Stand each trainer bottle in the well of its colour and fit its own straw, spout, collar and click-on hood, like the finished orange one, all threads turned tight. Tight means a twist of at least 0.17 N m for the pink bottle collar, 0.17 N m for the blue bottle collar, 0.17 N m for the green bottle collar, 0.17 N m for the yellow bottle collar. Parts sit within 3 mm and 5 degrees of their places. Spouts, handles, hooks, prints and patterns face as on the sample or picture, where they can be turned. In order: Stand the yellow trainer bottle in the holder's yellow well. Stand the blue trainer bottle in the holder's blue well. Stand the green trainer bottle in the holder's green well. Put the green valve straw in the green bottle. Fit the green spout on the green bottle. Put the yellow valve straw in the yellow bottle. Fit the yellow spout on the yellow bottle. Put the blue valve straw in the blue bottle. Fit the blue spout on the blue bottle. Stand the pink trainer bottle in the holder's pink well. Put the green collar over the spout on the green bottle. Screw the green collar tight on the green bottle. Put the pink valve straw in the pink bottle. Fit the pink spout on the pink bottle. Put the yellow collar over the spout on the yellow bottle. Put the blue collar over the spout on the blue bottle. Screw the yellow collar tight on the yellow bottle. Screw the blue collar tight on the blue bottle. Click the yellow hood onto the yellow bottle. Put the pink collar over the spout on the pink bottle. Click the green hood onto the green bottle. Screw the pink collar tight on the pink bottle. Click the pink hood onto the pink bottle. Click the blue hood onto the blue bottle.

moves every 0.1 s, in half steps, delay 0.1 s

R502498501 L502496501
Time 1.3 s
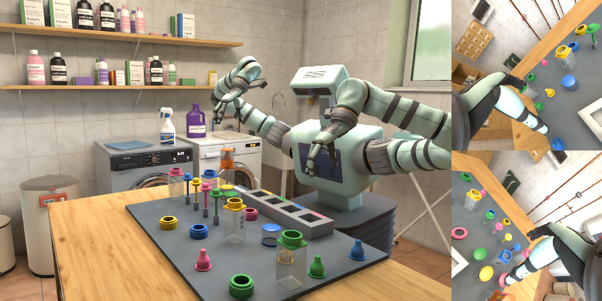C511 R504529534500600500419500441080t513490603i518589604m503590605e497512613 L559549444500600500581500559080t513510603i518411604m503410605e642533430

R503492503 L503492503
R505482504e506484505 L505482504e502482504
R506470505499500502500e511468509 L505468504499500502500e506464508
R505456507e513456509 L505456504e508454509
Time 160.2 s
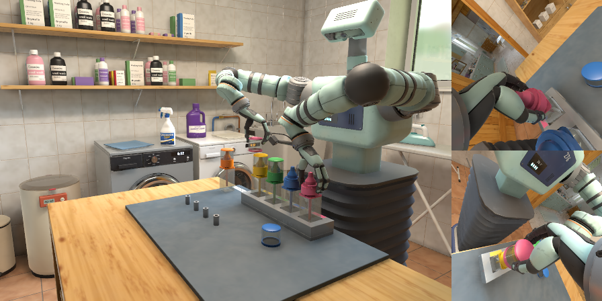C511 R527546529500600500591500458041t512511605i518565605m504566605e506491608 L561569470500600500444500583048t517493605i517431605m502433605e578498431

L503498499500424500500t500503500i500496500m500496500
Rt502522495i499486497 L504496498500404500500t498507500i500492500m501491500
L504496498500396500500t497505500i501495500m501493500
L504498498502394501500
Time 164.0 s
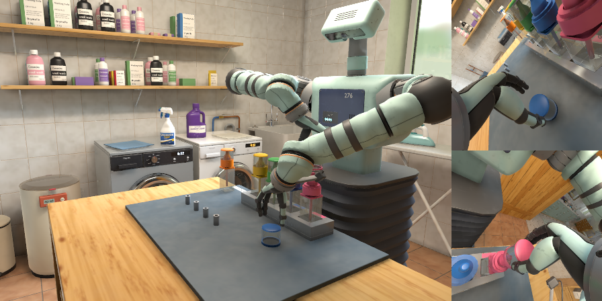C511 R562547471500600500597500474042t513511604i517565605m504566605e512495541 L531584452500600500550500414064t513499605i518423605m503422605e602506412

hold
L502496504
hold
R501504503t503529493i500482496m500490498 L501502503
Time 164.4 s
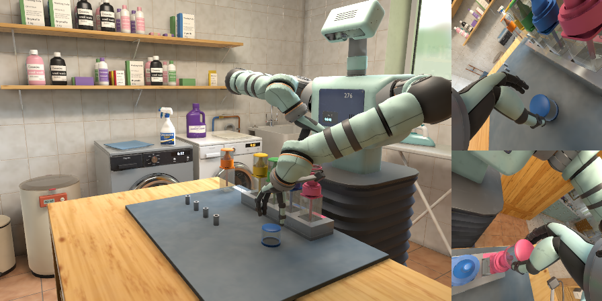C511 R562547471500600500597500474042t513511604i517565605m504566605e512495542 L531584453500600500550500413064t513499605i518423605m503422605e602506412

R501518503500498500500t503531492i500480495 L501512503
R501530503m500489497 L502522504
R501542503t503531492i499480495e501524494 L503532502
R501544503e501524494 L502532501t500496500i500506500m500504500
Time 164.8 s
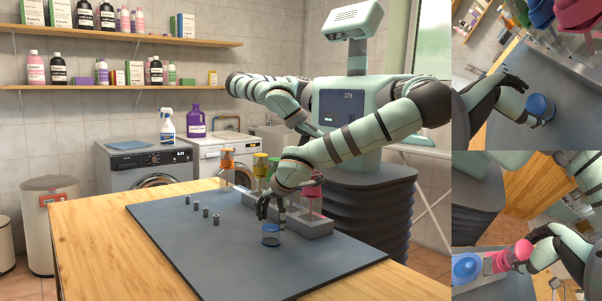C511 R562554471500600500597500475042t513511604i518565605m503566605e512500541 L531589453500600500550500413064t513499605i518423605m503422605e601509413

R501530503 L501524503t500491500i500511500m500510500
R501518503 L501512503t500489500i500513500m500512500
R502514504 L502504504t499489500i500513500m500512500
R502514504 Lt499499500i500506501m500512500
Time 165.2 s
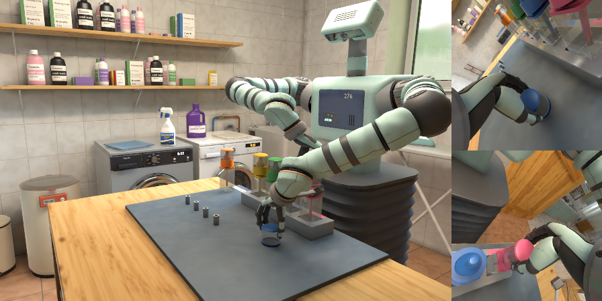C511 R562559471500600500597500475042t513510604i518565605m503566605e512503540 L531593453500600500550500413046t513492605i518433605m503433606e601512413

R500520504 Lt500498500i500501500m500500499
R498526503 Lt501484498i500507498m500502498
R499530502 Lt502471495i499513497m501504498
R499528502 Lt503468493i499517496m501508498
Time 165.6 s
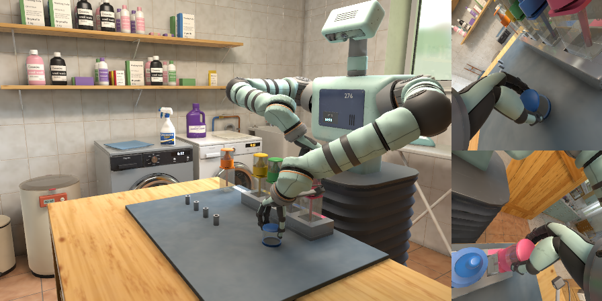C511 R562561471500600499597500475042t513509604i518564605m503565604e512504540 L531593453500600500550500413043t513491604i518435605m503434605e600513413

R499522502 Lt503468492i499521495m501512497
R499516502 Lm500513497
R499504502
R497494501t501521497i499488498m500494499
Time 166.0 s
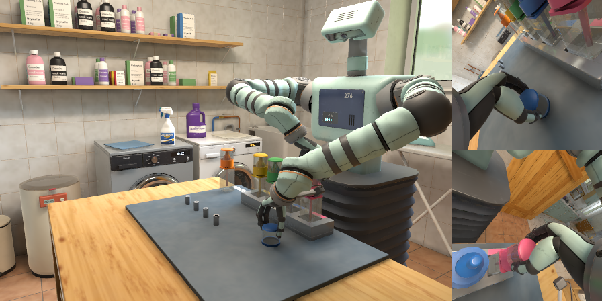C511 R562561471500600500597500475042t513509604i518564605m503566604e512504540 L531593453500600500550500413041t513489604i518435605m503435605e600513413

R499492502t500503500i500498500m500499500
R501490503t500499500i500501500m500500499
Rt500499500i500501500m500501500
Rt500499500i500502500m500502500
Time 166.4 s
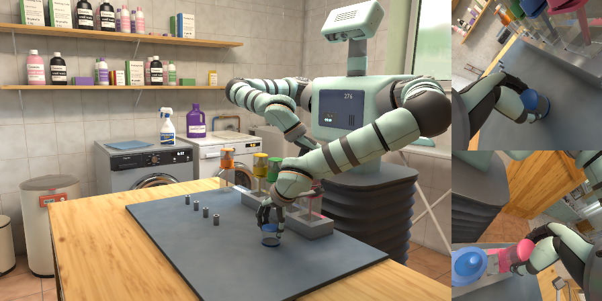C511 R562560471500600500597500475047t513507605i518566605m503567604e512504540 L531593453500600500550500413041t513489605i518435605m503435605e601512413

Rt500498500i500502500m500502500
R501490503t500494499i500508500m500507500
R501478503i500509500m501508500
R495460509500502500500t500497500m501506501 L501492503
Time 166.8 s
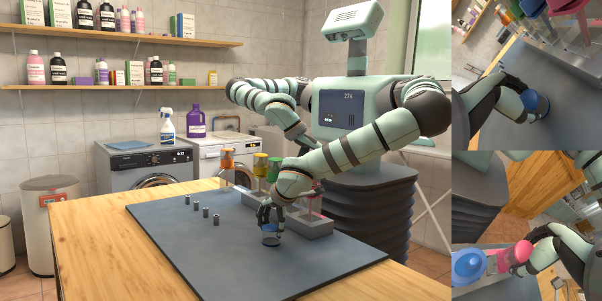C511 R562558471500600500597500475057t513502604i518572605m503573605e512502540 L531593453500600500550500413041t513489605i518435605m503435605e601512413

R484438521500508500500e488458525 L501480503
R468428539500514500500t500501500e477446551 L501460503
R449438561500520500500e469456574 L501434505
R435456573500526500500t500501500e464470595 L503414511e506442497
